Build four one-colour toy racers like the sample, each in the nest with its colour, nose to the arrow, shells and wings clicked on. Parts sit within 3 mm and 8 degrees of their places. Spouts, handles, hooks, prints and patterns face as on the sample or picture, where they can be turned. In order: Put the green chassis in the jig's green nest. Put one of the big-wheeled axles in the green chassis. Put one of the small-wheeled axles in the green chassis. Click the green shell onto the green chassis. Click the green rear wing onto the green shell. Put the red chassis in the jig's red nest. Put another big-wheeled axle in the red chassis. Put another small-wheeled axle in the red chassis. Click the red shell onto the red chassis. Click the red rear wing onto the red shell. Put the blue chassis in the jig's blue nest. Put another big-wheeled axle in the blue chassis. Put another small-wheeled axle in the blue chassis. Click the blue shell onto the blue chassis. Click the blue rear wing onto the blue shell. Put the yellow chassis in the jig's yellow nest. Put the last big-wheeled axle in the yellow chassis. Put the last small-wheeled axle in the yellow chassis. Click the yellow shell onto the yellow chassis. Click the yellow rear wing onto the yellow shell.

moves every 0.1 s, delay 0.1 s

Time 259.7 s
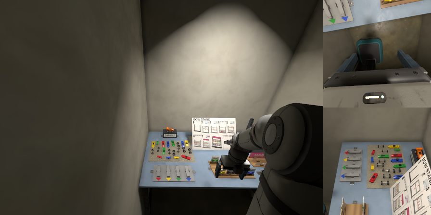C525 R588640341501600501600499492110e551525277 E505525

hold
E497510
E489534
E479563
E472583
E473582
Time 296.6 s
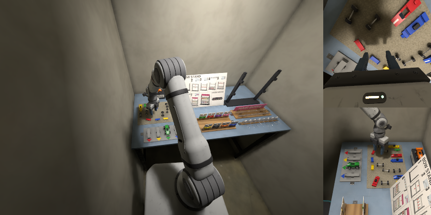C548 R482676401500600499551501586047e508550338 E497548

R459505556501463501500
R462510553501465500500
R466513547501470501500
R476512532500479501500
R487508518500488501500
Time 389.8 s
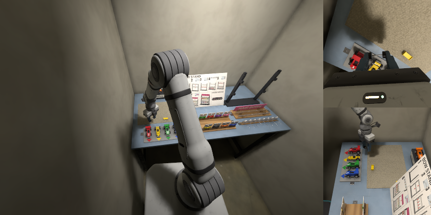C548 R484673375500600501575500566043e507541328 E497548

R525507448500540499500
R522514457500534499500
R516518468500525500500
R509516483499514500500
R503511493499506500500
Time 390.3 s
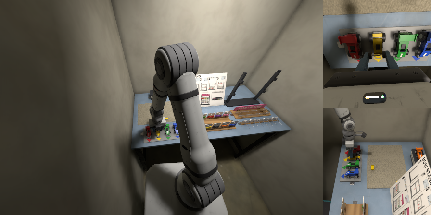C548 R494679354500600500599500515043e511534321 E497548

R500506498
R500504500
hold
hold
R500500500
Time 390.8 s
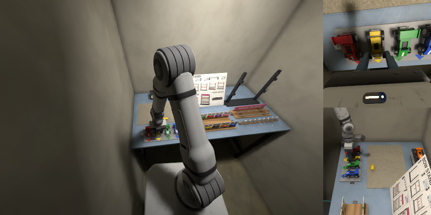C548 R495682353500600500599500512043e510536323 E497548

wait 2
R500501499
R500503499
R500506499
R500508500
R500507500
R500505500
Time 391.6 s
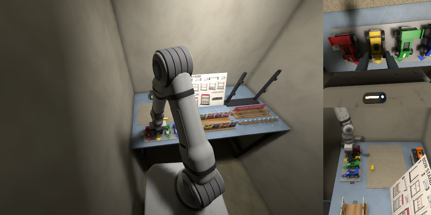C548 R495684353500600500599500512043e509538324 E497548

hold
R500501500
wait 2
R500500500500500500510
R500500500500500500508
hold
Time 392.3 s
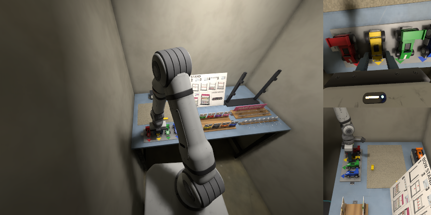C548 R495685353500600500599500512043e508539326 E497548

hold
R500497500
R500492500
R500483500
R500473500
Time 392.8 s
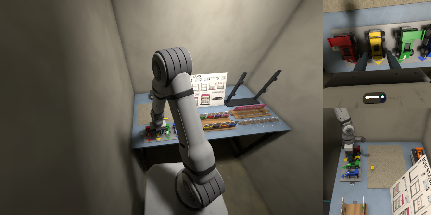C548 R495684353500600500599500512051e509538325 E497548

R503472508
R508481520
R514492536500501500533
R519498551
R523500560
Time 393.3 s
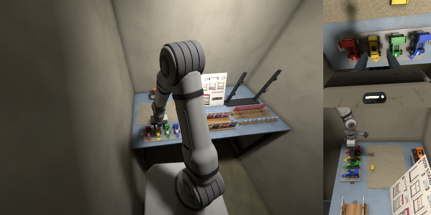C548 R498674360500600500599500512051e515533320 E497548

R525500564500501500500
R525500564
R525500564501501500500
R525500564501501500500
R526500564
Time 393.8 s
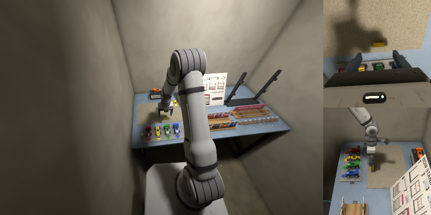C548 R510674392500600499599500510084e522543335 E497548

R526502564500501500500
R525507564
R524513562501501500500
R522518557501501499500
R517517545
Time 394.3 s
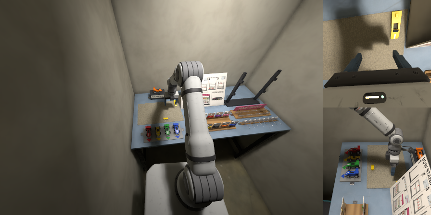C548 R523676424499600499600501509084e530561351 E497548

R510513528501501500500
R505506513
R502502504
hold
R499500500
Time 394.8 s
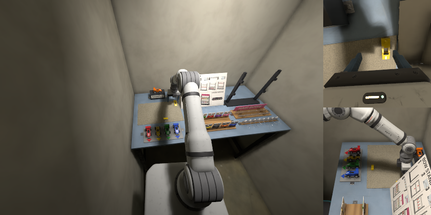C548 R528682438500600500600500507084e532574359 E497548

hold
hold
R500510499
R501518499
R502520499
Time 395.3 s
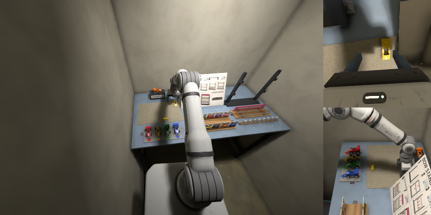C548 R528683438500600500600500507084e532575359 E497548

R501513500500500500460
R500507500500500500460
R500503500500500500460
R500500500500500500460
R500500499500500500460
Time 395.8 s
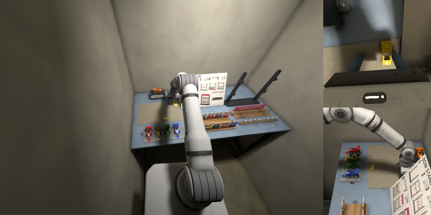C548 R529689438500600500600500507073e532579361 E497548

R500499500500500500460
R500500500500500500460
R500500500500500500468
hold
hold
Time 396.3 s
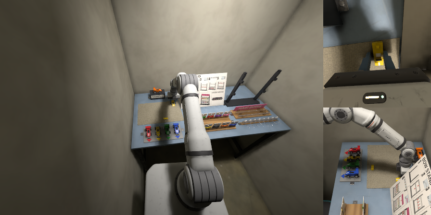C548 R529689438500600500600500507028e532579361 E497548

hold
R500498499
R499495497
R494489487
R489483475
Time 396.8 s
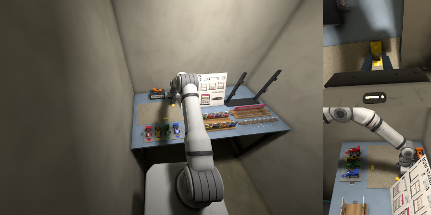C548 R528688437500600500600500507024e532578360 E497548

R482478459500499500500
R478476448
R475475441500499500500
R474476440
R474479440499499500500
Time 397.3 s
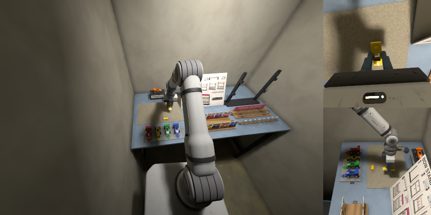C548 R518677414500600501600500509024e528557348 E497548

R474484440
R474491440499499500500
R474497440499499500500
R474503440499499500500
R474509441499499500500
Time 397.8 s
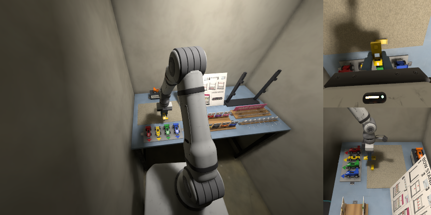C548 R505672383500600500599500510024e520539331 E497548

R476515444500499500500
R479518451500499500500
R485514466
R491509481
R497505493
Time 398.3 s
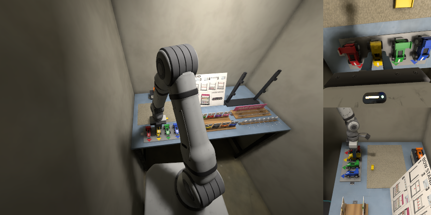C548 R494679360500600500599500512024e512536324 E497548

R500504498
R500502500
hold
hold
hold
R500502500
